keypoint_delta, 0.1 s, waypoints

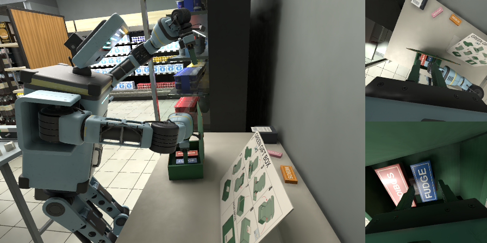R -24 554 914, 0 100 0, -1 0 -100, 60. L 53 76 1015, 24 97 -1, 8 -3 -100, 27. Base. Camera 604, -3 35 94, 100 7 0

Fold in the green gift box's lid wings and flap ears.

R500457501501500500500500500 L499526528507492450467512512 B500500500
